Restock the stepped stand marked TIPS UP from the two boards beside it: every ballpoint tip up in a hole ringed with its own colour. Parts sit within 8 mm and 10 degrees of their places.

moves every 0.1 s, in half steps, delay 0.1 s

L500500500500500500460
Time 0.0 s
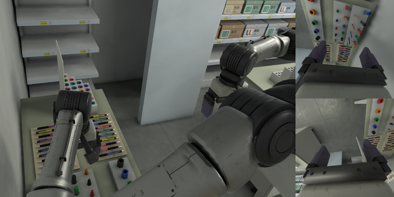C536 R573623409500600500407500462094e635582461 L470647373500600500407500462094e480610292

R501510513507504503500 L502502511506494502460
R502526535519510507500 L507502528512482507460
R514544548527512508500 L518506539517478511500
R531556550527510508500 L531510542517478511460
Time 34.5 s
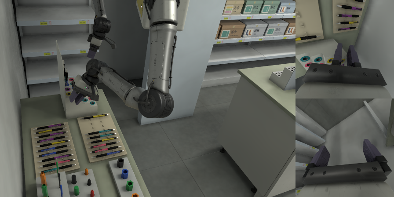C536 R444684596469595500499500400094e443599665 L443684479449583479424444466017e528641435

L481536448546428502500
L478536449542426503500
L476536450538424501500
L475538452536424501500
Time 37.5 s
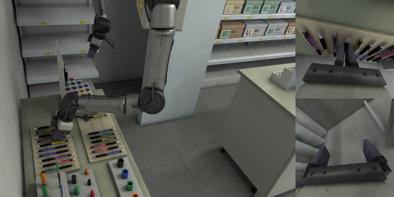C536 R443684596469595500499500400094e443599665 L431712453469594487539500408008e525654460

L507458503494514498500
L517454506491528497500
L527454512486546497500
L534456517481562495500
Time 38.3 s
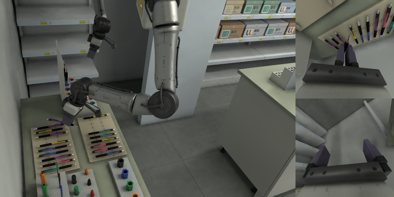C536 R444684596469595500499500400094e443599665 L443693459464593488465474410008e536642438

L539458527465574496500
L536456528463572495500
L529456530462572494500
L522456534457570495500
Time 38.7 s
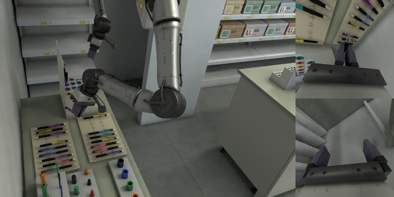C536 R444684596469595500499500400094e443599665 L450684465460590484427458445008e536634428

L513456539454568498500
L505456544452566501500
L493456548452562503500
L482458553449560506500
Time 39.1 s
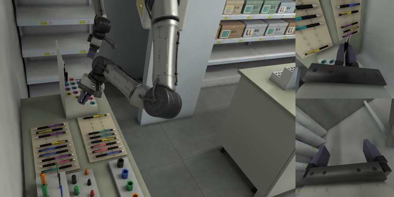C536 R444684596469595500499500400094e443599665 L452674475449582475414450510008e528631424

L472460558446556508500
L467462560444552507500
L460464562443550509500
L454468560443546511500
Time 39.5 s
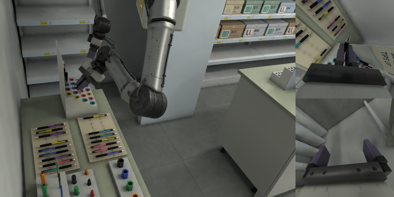C536 R444684596469595500499500400094e443599665 L446666486435569468428459556008e519636429

L452472561439544514500
L452476561441544514500
L456480554449538515500
L463486542460532515500
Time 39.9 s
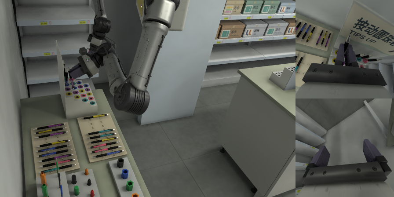C536 R443684596469595501499500400094e443599665 L436660499418547466455485588008e505640437

L474496529472524511500
L484502520483516506500
L494504511492508504500
hold
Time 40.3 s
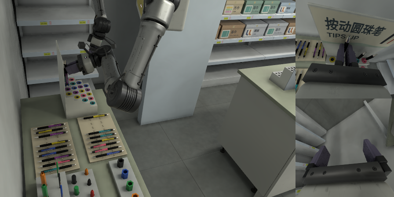C536 R443684596469595500499500400094e443599665 L431659505410534472470500596008e498640440

hold
hold
L499510497
L499520497500498500500
L500530500
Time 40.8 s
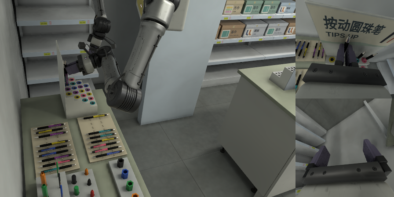C536 R443684596469595500499500400094e443599665 L431660505410534472471500596008e498640440

L501538503
L500544500
L500544500
L500536500
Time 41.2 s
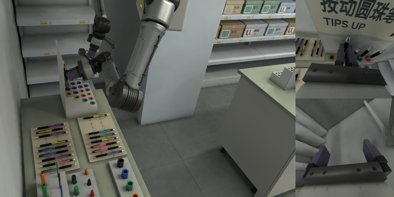C536 R444684596469595500499500400094e443599665 L431669505410534472470500595008e500642442

L502528501
L500516500
hold
hold
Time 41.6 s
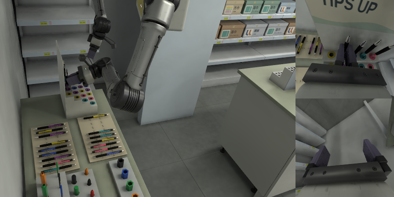C536 R444684596469595500499500400094e443599665 L431674505410534472470500595008e501643443

hold
L500498500500500500510
L500500500500500500509
hold
hold
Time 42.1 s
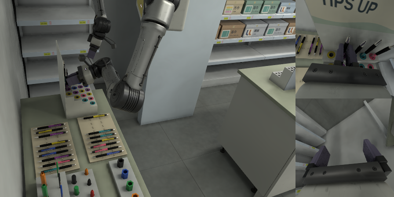C536 R443684596469595500499500400094e443599665 L431674505410534472470500595018e501643443

L504500501
L516500504e501498498
L532500506501500498500
L540506500503500493500
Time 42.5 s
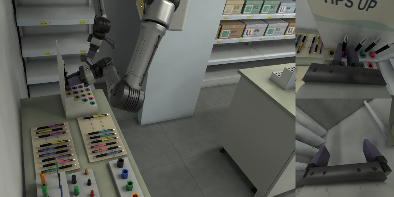C536 R443684596469595500499500400094e443599665 L433674505410534472470500595017e501643443

L547516488507500486500
L551528468512502474500
L556538448516502463500
L560548437521498455500
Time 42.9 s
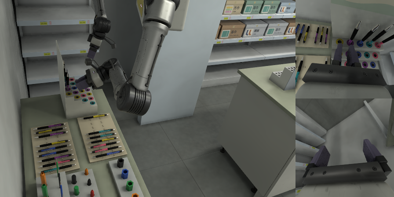C536 R444684596469595500499500400094e443599665 L444679501416549475471498596017e507641438

L560558437523496449500
L551566449524496447500
L538568467523496449500
L521568489524496453500
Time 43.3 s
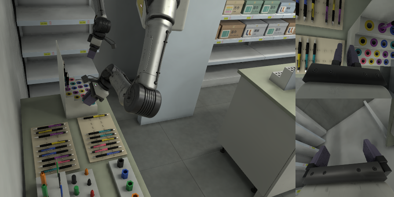C536 R444684596469595500499500400094e443599665 L457693488445582486466493594017e513630424

L509566505522496459500
L503554510515498471500
L500538506509500486500
L501522503504500495500
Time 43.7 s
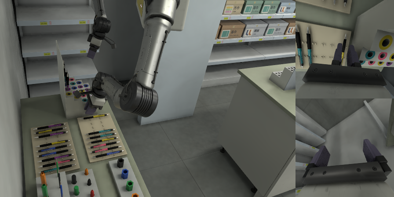C536 R443684596469595500499500400094e443599665 L457705489464593496462490592017e510630425

L502508501501500498500
hold
hold
L499516502
L498530506
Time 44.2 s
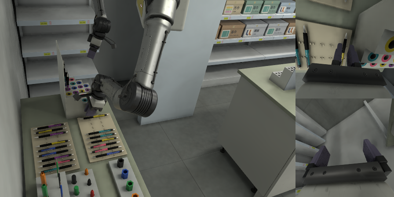C536 R443684596469595500499500400094e443599665 L458706489464593496462490592017e510631426

L498532506
L499524502
L501512498
hold
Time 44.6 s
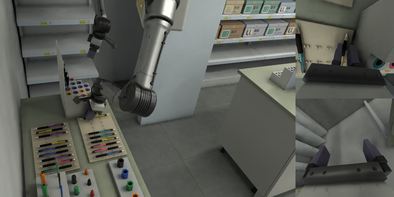C536 R443684596469595500499500400094e443599665 L457712490465593496462490592017e510633428

hold
L500500500500500500483
hold
L500500500
hold
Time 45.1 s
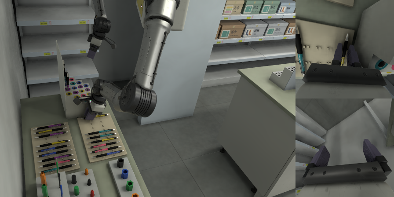C536 R443684596469595500499500400094e443599665 L457713490465593496462490592014e510633428

hold
hold
L500498500
L500484500
L499468497499500502500
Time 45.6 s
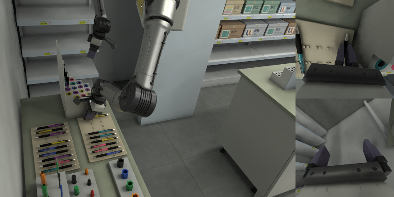C536 R443684596469595500499500400094e443599665 L457712490465593496462490592008e510633428

L500454487495500509500
L503444475489500517500
L503436463482500530500
L497430456477500545500
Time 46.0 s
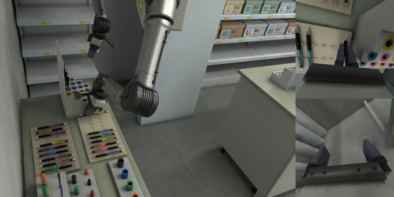C536 R443684596469595500499500400094e443599665 L458703488458591493463491593008e512630424

L489424466473502556500
L482418485472502562500e521498495
L473412505476504566500
L465410519477504568500
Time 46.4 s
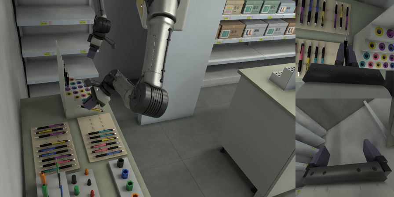C536 R444684596469595500499500400094e443599665 L455684481424561478468495594008e519627421

L463412531477506568500
L459416540477506568500
L452424542477506568500
L448436542477506566500e461534543
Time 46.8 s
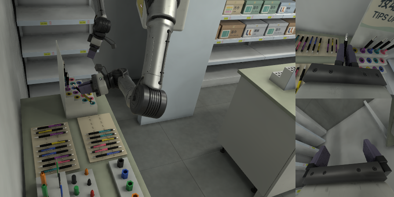C536 R444684596469595500499500400094e443599665 L448668486405520475473496596008e518632425

L452454538480504559500e455530541
L457470531484504548500e458524538
L469488520490504533500e471516527
L482500513495502519500
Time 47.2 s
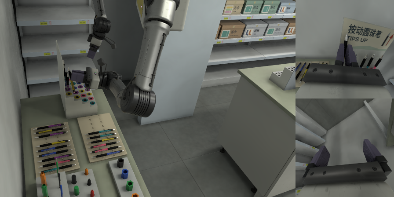C536 R443684596469595500499500400094e443599665 L437657495406472479478500598008e508639435

L492504505497502509500
hold
hold
hold
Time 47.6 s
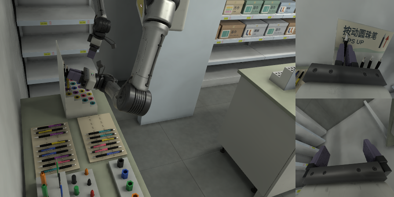C536 R443684596469595500499500400094e443599665 L435657496408465481479500598008e507640437

L502510501501498498500
L502522501
L500532500
L500538500
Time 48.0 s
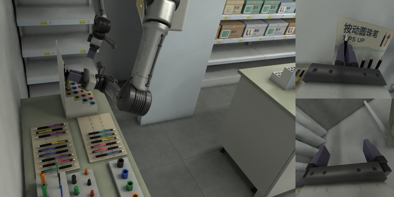C536 R443684596469595500499500400094e443599665 L435660496408466480478500598008e507641438

L500542500
L500544500
L500538500
L500528500
